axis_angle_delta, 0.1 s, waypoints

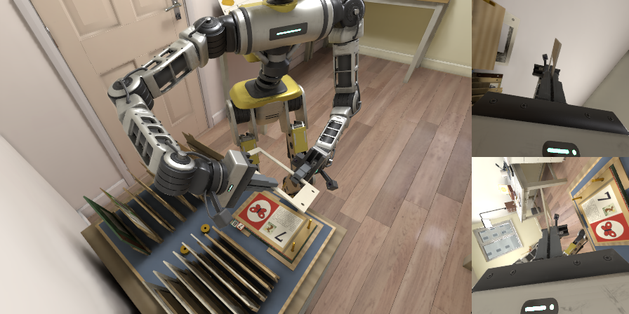R 501 -208 221, 0 86 -51, 8 -51 -86, 2. L 461 -118 163, 57 -68 46, -7 51 86, 2. Base. Camera 804 -340 642, -69 14 -71, 28 96 -7

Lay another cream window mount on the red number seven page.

right position: -0.1 0.0 0.1; gripper: 2.4
left position: 0.0 0.0 0.0; rotation: 0.99 -0.11 -0.02 0.7; gripper: 0.0
base: 0.0 0.0 0.0
